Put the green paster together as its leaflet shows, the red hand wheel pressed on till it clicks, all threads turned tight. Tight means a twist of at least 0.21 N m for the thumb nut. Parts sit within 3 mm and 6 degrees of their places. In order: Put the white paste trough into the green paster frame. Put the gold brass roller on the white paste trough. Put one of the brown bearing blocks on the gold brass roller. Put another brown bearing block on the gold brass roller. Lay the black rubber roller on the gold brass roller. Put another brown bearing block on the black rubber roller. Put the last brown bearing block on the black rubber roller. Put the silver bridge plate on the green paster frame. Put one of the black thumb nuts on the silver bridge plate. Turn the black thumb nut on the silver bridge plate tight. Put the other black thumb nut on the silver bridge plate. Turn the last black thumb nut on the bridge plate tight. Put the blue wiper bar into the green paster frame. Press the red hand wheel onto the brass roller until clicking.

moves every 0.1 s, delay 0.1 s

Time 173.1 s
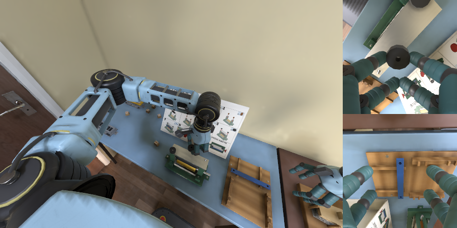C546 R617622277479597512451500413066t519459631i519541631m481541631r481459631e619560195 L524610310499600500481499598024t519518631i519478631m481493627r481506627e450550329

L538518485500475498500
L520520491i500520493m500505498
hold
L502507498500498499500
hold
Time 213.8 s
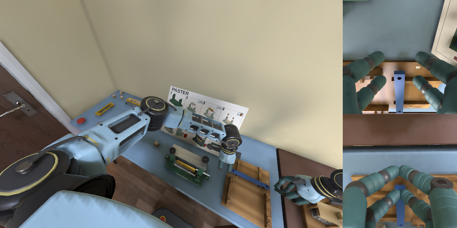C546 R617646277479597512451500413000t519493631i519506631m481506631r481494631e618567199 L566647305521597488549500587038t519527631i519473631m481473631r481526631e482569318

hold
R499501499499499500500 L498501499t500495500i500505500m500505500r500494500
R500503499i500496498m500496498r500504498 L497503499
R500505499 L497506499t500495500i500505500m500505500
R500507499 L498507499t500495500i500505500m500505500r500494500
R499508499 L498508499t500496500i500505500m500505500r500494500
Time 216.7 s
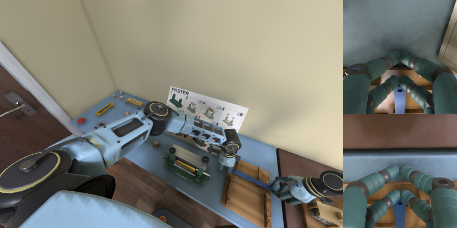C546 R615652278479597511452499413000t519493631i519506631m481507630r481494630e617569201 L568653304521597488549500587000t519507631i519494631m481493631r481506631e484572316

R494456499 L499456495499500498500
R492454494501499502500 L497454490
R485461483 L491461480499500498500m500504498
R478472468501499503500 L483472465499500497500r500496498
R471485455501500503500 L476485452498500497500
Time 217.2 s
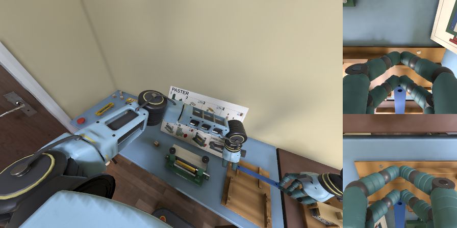C546 R614636276478597512452500412000t519493630i519506631m481507630r481494630e618563195 L567636302523597488548500587000t519507631i519494631m481493631r481505631e481563320

R467494446501500504500 L471493443498500497500
R463499444501500504500 L468498441498500497500t500498499
R460501445501499504500 L464501442498500497500
R453502451501499504500m500497499r500502499 L458503448m500504498
R446503460501499504500 L450504458497501498500
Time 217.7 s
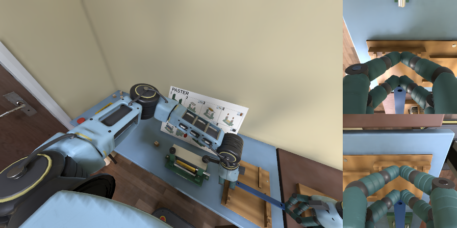C546 R605633259475596514452500413000t519493630i519506631m481507630r481494630e614555176 L557633285526596487548499588000t519507631i519494631m481493631r481505631e475560324

R438504474 L443505472497501498500e469499510
R434506490501499503500 L439506488r500497498
R432506506 L437507504498500498500m500504498
R433506518501500503500 L438507516
R434506525 L439507523i500503498e431494504
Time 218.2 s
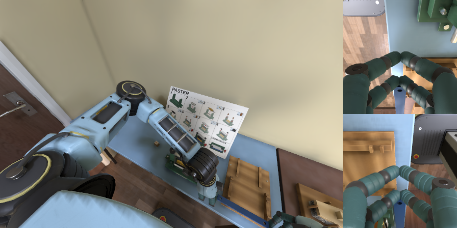C546 R584635247472595515452500412000t519493630i519506631m481507630r481494630e611553171 L536635273529594484549500587000t519507631i519494631m481493630r481505630e461560329

R435506529 L440507527m500503499e429492498
R436506530e513538561 L441507528e426490493
R436506531501499502500e508539567 L441507529499500499500e424490483
R437506531 L442506529t500499499e420494475
R437506531 L442507529r500497499e419505463
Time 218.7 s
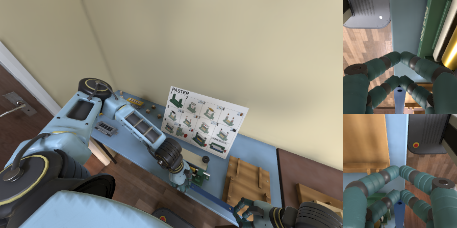C546 R558638258470594515452499412000t519493630i519506631m481507630r481493630e617566190 L510638285530594483548500588000t519507630i519494630m481493630r481506630e431557328

R441506532501500501500 L446507530e425507458
R447506534 L452507532
R459506535 L464507532500500500500
R474505533 L478506530
R486504530 L491505528i500504499
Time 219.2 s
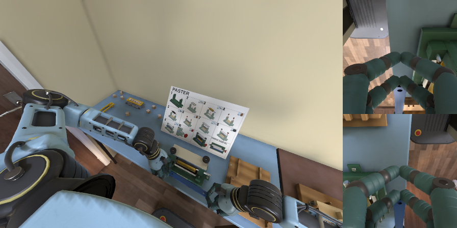C546 R539640270470594515452499412000t519493630i519506631m481507630r481494630e614579216 L492641297531593483548500588000t519507630i519494630m481493630r481506630e404558313

R495504528 L501504526500500500500
R501503526 L506503524t500498500m500502499r500498499
R505503525 L510502522
R505502520 L510502517
Lt500498499
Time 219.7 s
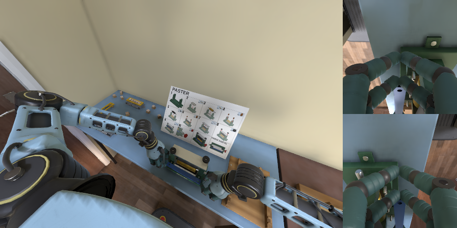C546 R536642282469594516452499412000t519493630i519506631m481507630r481494630e611581224 L489643309531593482548500588000t519507631i519494631m481493630r481506630e403557312

R500500506501499501500i500496498
Lt500498499
hold
hold
hold
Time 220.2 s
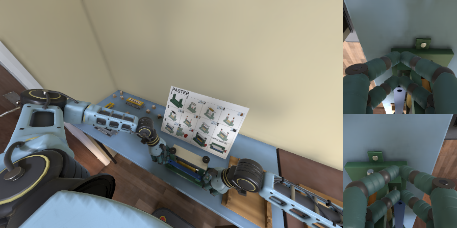C546 R537643286469594516452499412000t519493631i519506630m481507630r481494630e610581225 L490643312531593483548500588000t519507630i519494631m481493630r481506630e405557314

R498500502 L503500499
R499502503 L504502500
R500503505 L505503501
R501504505 L505504501
R500505504 L504505501
R499505502501499500500 L503506499
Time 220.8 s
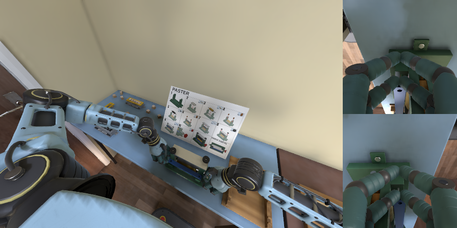C546 R538644287469594516452499412000t519493631i519506630m481507630r481494630e610581226 L490644313531593483548500588000t519507630i519494631m481493630r481506630e406558314

R498506501 L503506498
R497507500 L502507497
R497507500 L502507498
R497507500 L502508498m500502499
R497506500
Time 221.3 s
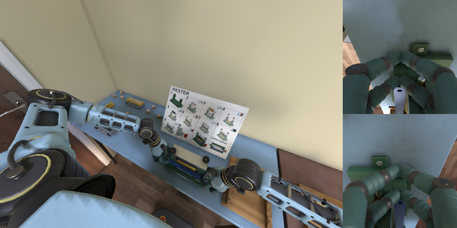C546 R539646287469594516453500412000t519493631i519506630m481507630r481494630e610582226 L491647314531593483548500588000t519507630i519494631m481493630r481506630e407559315

L502503497
R500498499500500500500 L501499498r500499499
hold
Rt500501499
hold
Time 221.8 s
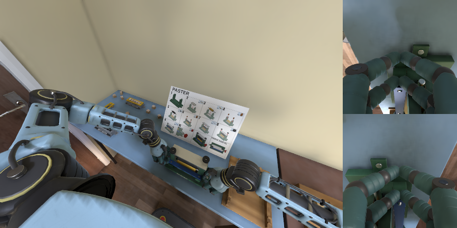C546 R539647287469594516453500412000t519493631i519506630m481507630r481493630e609583226 L491648314532593483548500588000t519507630i519494631m481493630r481506629e407559316

hold
hold
R501500498 L500500499500499500500
R504500497 L498500500
R506500496t500500501i500501501m500501501r500498501 L495500501
R508498494r500499501 L492498502
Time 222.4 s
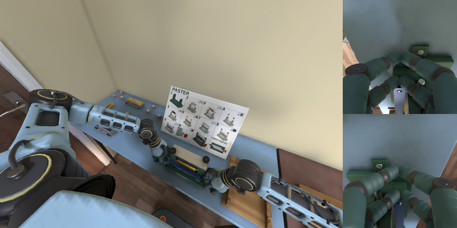C546 R539647287469594516453500412000t519492630i519506630m481507630r481493630e610582225 L491648314532593483548500588000t519507630i519494631m481492630r481506629e407559315

R510493489t500501501 L486493501
R513486484t500501499i500496498m500497498r500503498 L481486501
R516475480t500510494i500483491m500484491r500516491 L475475502r500497499
R519464478t500517489i500473482m500474482r500526483 L472464503
R520455478t500515491i500476484m500476485r500523485 L470456504m500503499
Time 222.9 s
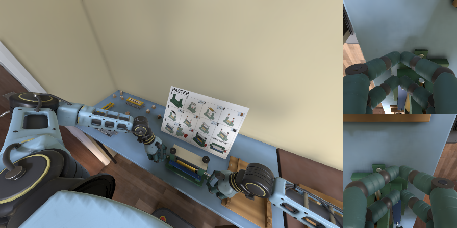C546 R544642282469594516453500412000t519494630i519505630m481505630r481494629e613579219 L484643315532593483547500588000t519507630i519494631m481492630r481506629e401558310

R521452479t500508495i500486491m500486492r500514492 L471452505
R517458483t500501499i500496497m500496498r500504498 L476458504
R513468487t500498501i500501500m500501500r500499500 L483467503
R508480492r500499500 L490480502
hold
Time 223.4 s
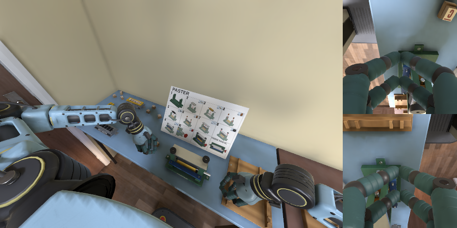C546 R551626275469594517453500412000t519492630i519506630m481507629r481493629e618570209 L474627317532593483547500588000t519507630i519494631m481493630r481506630e390556297

Rt500503498i500494497m500494497r500505497 L498496500
Rt500511494i500483490m500483490r500517490
Rt500517489i500474481m500474482r500526482
Rt500511494i500483489m500483490r500517490
Rt500503498i500493496m500493496r500507496 Lm500503499
Rt500497501i500503501m500502501r500498501
R501500499t500497501m500502501r500498501 L501500499
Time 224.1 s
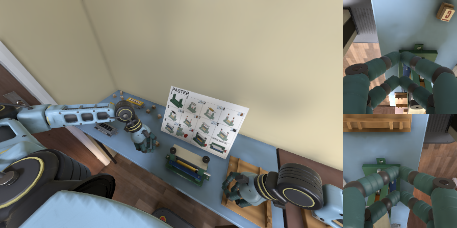C546 R552625275469594516453500412000t519493628i519504628m481505628r481494628e618569208 L473625318532593483548500588000t519507630i519494631m481493630r481506630e389556295

Rm500502501r500498501
Rt500502499i500496498m500496498r500504498 Lr500496499
R500500498t500511495i500484491m500484491r500516491
Rt500518490i500474483m500474483r500526483
Rt500514493i500479487m500479487r500521487
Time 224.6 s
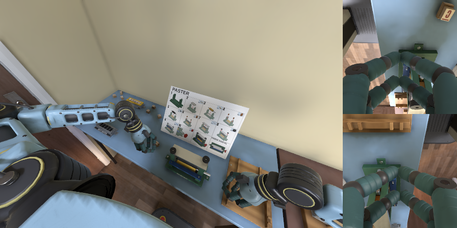C546 R552625275469594516453500412000t519491629i519505628m481506629r481493629e618569208 L474625318532593483547500588000t519507630i519494631m481493630r481506630e389556295

Rt500507497i500489494m500489494r500511494
Rt500500501i500499499m500499499r500501499 Li500503498
Rt500497501i500503501m500503501r500497501
Rt500498501m500503501r500497501
hold
Rt500505498i500493497m500493497r500507497
Rt500514494i500481490m500481490r500519490
Rt500518490i500475483m500474483r500526484
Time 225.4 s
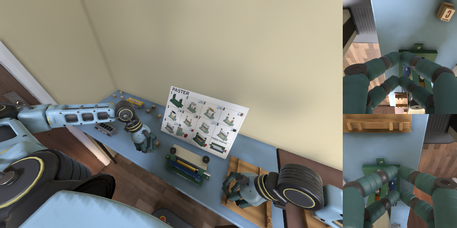C546 R552625274469594516453500412000t519492629i519505628m481506628r481493628e618569207 L474625318532593483547500588000t519507630i519494630m481493630r481506630e389556295

Rt500512494i500483490m500482490r500517490
Rt500505498i500492496m500492496r500508496
Rt500498501i500502501m500502501r500498501
Rt500497501i500503501m500502501r500497501
Rm500502501r500498501 Li500504499
Rt500502499i500496498m500496498r500504498
Rt500511495i500484491m500484491r500516492
Rt500519490i500474483m500475483r500525483
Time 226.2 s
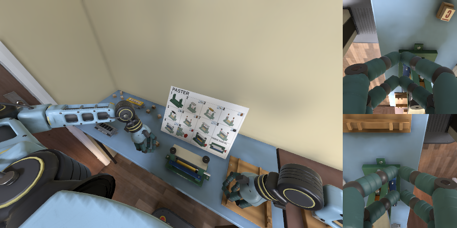C546 R552625274469594516453500412000t519491629i519506629m481507629r481492629e618569207 L474625318532593483547500588000t519507630i519494630m481493630r481506630e389556295

Rt500513493i500481489m500481488r500519489
Rt500506497i500491495m500491495r500509495
Rt500499501i500501501m500500501r500499501
Rt500498501i500503501m500503501r500496501
Rt500498501r500497501
Rt500500499i500501500m500500499r500499500
Rt500509496i500487494m500487494r500513494
Rt500517492i500476486m500476486r500524486
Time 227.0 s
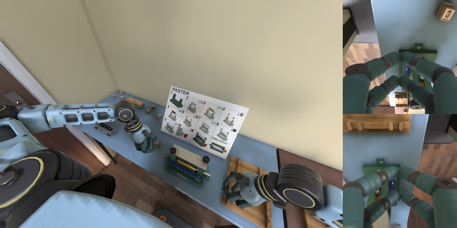C546 R552625274469594516453500412000t519490630i519506629m481508629r481491629e618569207 L474625318532593483547500588000t519507630i519494631m481493630r481506630e389556295

Rt500517491i500476484m500477485r500524485
R501501499500503501500t500509495i500486491m500486492r500515492
R506504500497512504500t500502499i500495498m500496498r500505498
R512507499493524507500t500497501i500503501m500503501r500498501 Lr500497499
R523509497488539511500m500503501r500497501
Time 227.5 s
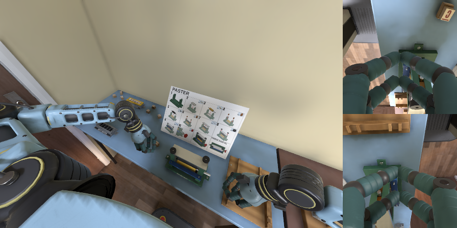C546 R553625275468593517447497415000t519492629i519504628m481505628r481494628e618569207 L474625318532593483547500588000t519507630i519494631m481493630r481506630e389556295

R532507493483551512500m500502501r500498501
R542500488480557510500t500504499i500495498m500495498r500505498
R549491482477559506500t500512494i500483490m500483490r500518490
R555480477477559502500t500517490i500475483m500475483r500525483 Lm500504499
R559473474477559498500t500513493i500481488m500481488r500519488 L500500499
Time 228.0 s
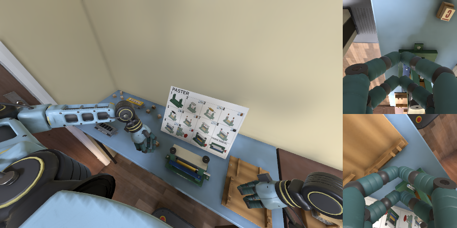C546 R567626271468593517408473473000t519493628i519504628m481505627r481494628e619565195 L474625318532593483547500588000t519507630i519494631m481493630r481506630e389556295

R560471473478559495500t500506498i500490495m500490495r500510495
R560472476479560493500t500499501i500500501m500500501r500500501
R559476479481561492500t500496502i500503502m500503502r500496502
R557479484483561491500t500497501i500503501m500503501r500497501
R553483487486558491500
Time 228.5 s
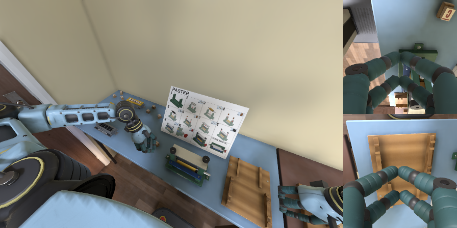C546 R591616261485598509419483556000t519490630i519506629m481507629r481492629e617557183 L474625318532593483547500588000t519507630i519494631m481493630r481506630e389556296

R548486491489553491500t500509496i500489494m500488494r500512494
R538489494492543492500t500517491i500477486m500477486r500523486
R527492496495532493500t500518490i500475483m500475484r500525484
R515496497497519495500t500510495i500485491m500485491r500515491
R507498498t500503499i500495497m500495497r500506497
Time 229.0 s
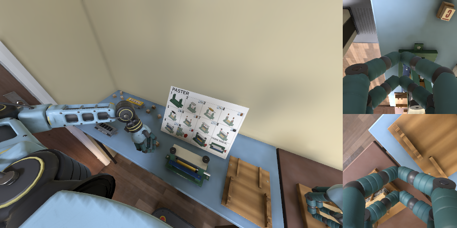C546 R608611258498600501468499595000t519493628i519503627m481504627r481494628e616555181 L474625318532593483547500588000t519507630i519494631m481493630r481506630e389556296

R502499499t500497502i500503502m500503502r500498502
Ri500503501r500497501
Rm500502501r500498501
Rt500504498i500494497m500495497r500505497
Rt500513493i500482490m500483490r500518490 B500501502
Rt500518489i500475483m500475483r500525483 Li500503498 B502506511
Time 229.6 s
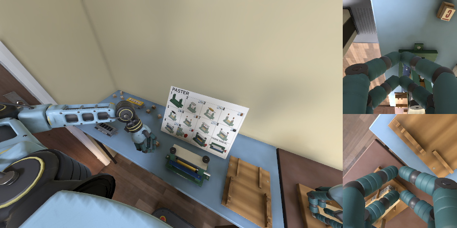C546 R609611258500600500473500596000t519490630i519506629m481507629r481491629e617555182 L474625318532593483547500588000t519507630i519494631m481493630r481506630e389556296

Rt500513493i500481488m500481488r500519488 B505516526
Rt500506497i500490495m500490495r500510495 B508526543
Rt500500501i500499500m500500501r500500501 B509534556
Rt500497502i500503502m500503502r500496502 B510539565
Rt500498501i500503501m500503501 B511540567
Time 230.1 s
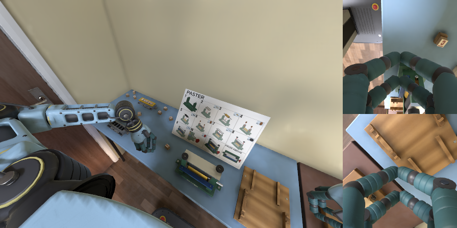C546 R608611258500600500472500596000t519492629i519503627m481505628r481494628e615556188 L473625318531594483548500588000t519507630i519494630m481493630r481506630e384556296

Rr500498500 B511538564
Rt500509496i500489494m500488494r500512494 B509533556
Rt500517491i500477486m500477486r500524486 B507526544
Rt500518490i500475484m500475484r500525484 B504516527
Rt500510495i500485492m500485492r500515492
